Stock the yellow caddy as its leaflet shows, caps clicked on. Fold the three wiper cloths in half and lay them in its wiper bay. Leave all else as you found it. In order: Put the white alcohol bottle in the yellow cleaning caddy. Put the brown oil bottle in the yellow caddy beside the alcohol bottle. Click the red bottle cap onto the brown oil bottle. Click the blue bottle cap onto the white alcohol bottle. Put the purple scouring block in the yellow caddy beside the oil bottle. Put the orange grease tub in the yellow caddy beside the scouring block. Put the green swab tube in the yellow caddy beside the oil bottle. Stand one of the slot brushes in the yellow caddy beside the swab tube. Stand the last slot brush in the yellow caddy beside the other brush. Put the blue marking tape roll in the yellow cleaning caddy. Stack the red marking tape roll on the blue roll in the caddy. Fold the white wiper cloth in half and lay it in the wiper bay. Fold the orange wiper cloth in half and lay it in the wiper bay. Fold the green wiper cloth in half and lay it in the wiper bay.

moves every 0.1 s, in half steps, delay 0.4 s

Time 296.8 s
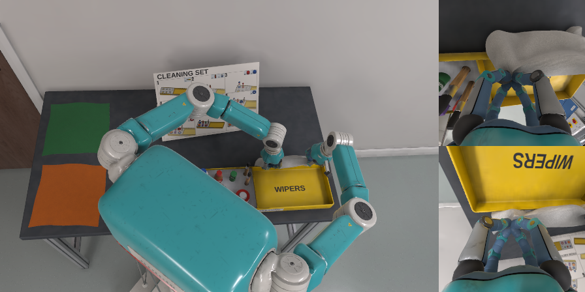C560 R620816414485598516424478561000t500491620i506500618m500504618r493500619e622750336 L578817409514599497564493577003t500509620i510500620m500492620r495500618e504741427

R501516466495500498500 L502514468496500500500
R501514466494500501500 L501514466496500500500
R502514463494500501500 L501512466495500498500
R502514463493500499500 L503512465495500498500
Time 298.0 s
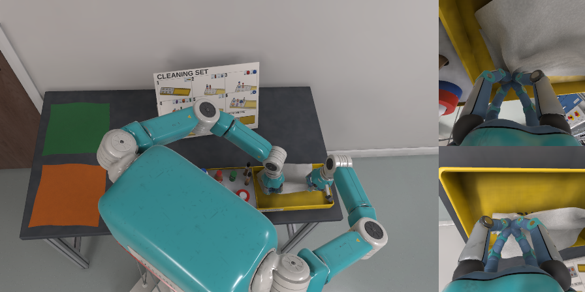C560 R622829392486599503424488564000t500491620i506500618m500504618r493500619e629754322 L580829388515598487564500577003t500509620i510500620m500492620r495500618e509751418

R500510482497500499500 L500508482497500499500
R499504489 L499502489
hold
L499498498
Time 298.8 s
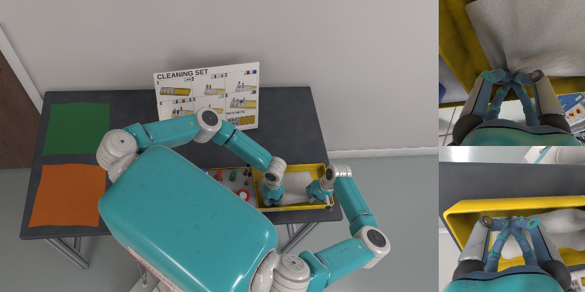C560 R623834383486599498424491565000t500491620i506500618m500504618r493500619e631756316 L581834380515598484564503577003t500509620i510500620m500492620r495500618e511755413

R497478517 L497480517503500501500
R499472521504500500500 L496472520503502501500
R497470521 L495470522504500500500
R497470521504500500500 L496472524
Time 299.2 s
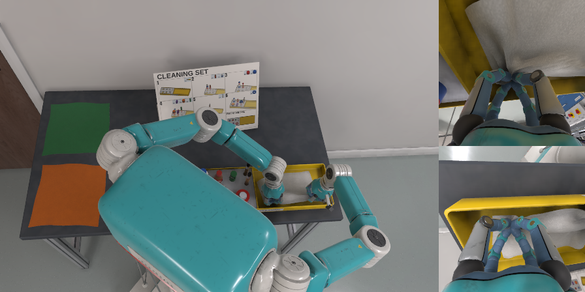C560 R623833384486599499424490565000t500491620i506500618m500504618r493500619e630756317 L581833380515598485563502577003t500509620i510500620m500492620r495500618e510755413

R498470523504500500500 L497470521504500500500
R500470522504500500500 L495470522
R498470523 L495472522503500501500
R498472523504500500500 L496472524504500500500
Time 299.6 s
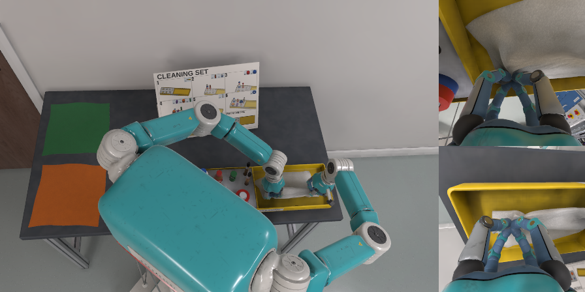C560 R622828389486599501424488564000t500491620i506500618m500504618r493500619e630754319 L580828385515598487563501577003t500509620i510500620m500492620r495500618e509751417

R496474524504500500500 L496474524504500500500
R497476526504500500500 L497476526505500502500
R498478528504500500500 L495478527507500501500
R499480530504500500500 L494480529507500501500
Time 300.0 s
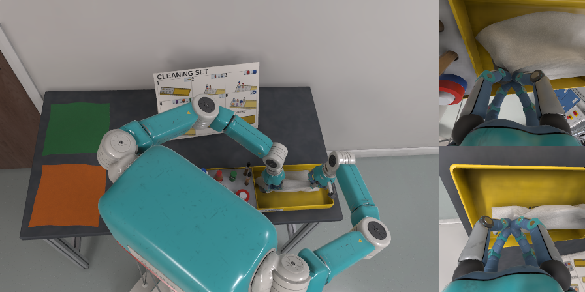C560 R622822394486599504424486564000t500491620i506500618m500504618r493500619e630752322 L580822391515598490563499577003t500509620i510500620m500492620r495500618e508747420

R497480530504500500500 L494480529507500501500
R497480530504500500500e491486522 L496480529507500501500
R496480529504500500500 L497482530507500501500
R497482530504500500500 L495484531506500499500
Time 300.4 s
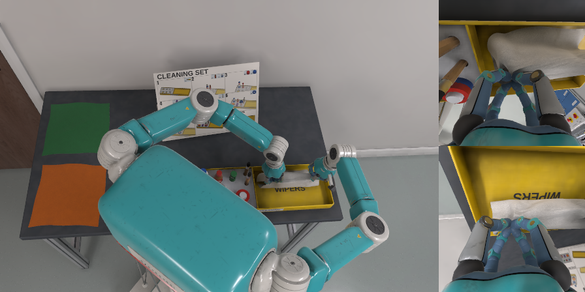C560 R622818401486599508424484563000t500491620i506500618m500504618r493500619e628750325 L579818397514599494563495577003t500509620i510500620m500492620r495500618e507743423

R498496528504500500500 L495496527504500500500
R496510524 L495510522504500500500
R498516514502500499500 L498516514
R499512507 L497514508
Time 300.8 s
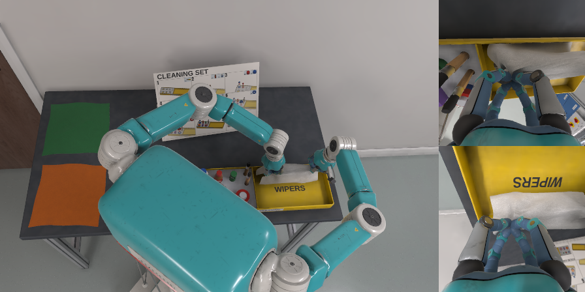C560 R621814408485598511424482563000t500491620i506500618m500504618r493500619e626748331 L578814404514599499564492577003t500509620i510500620m500492620r495500618e506740425

R499506503 L498508501
L498500501
hold
hold
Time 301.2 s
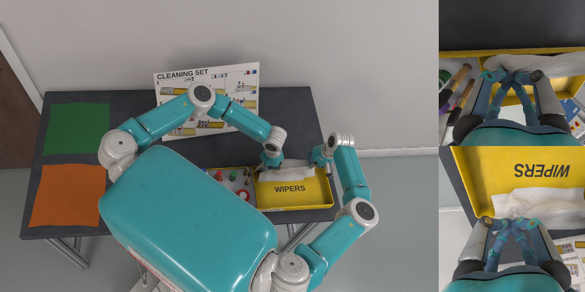C560 R621816412485598512424481563000t500491620i506500618m500504618r493500619e623749335 L578817409514599501564490576003t500509620i510500620m500492620r495500618e505740426

hold
R499490494 L500488496
R500480491 L500480491498500501500
R500470487497500499500 L500470487497500499500
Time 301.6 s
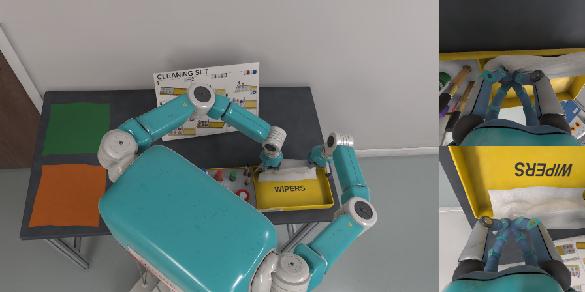C560 R621817413485598512424481562000t500491620i506500618m500504618r493500619e622750336 L578817409514599501564490576003t500509620i510500620m500492620r495500618e504741426

R499462485 L499464485497500499500
R500460482497500499500 L498460483497500499500
R501462479496500500500 L501462479496500500500
R503468474 L500468473496500500500
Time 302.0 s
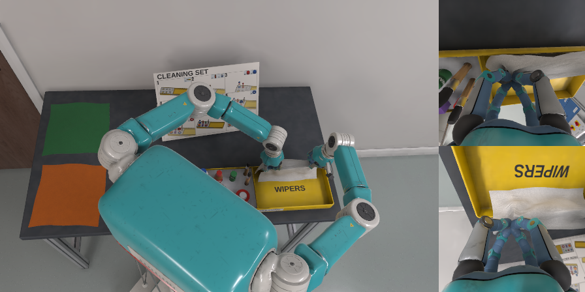C560 R621815412485598512424481563000t500491620i506500618m500504618r493500619e623749335 L578815408514599500564491577003t500509620i510500620m500492620r495500618e505740426

R502476468496500500500 L500476469494500501500
R501486462496500500500 L502484463491500500500
R502492459496500500500 L502492459491500500500
R502496459496500500500 L501498457491500500500
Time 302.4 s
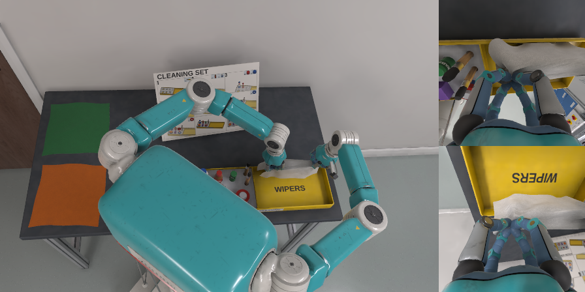C560 R622807408486599509424483563000t500491620i506500618m500504618r493500619e626745332 L578807404514599498564493577003t500509620i510500620m500492620r495500618e505736427

R502498459496500500500 L502498459492500497500
R502498459496500500500 L502498459492498497500
R502498459496498500500 L502496459491500500500
R504498458496500500500 L502496459491500500500
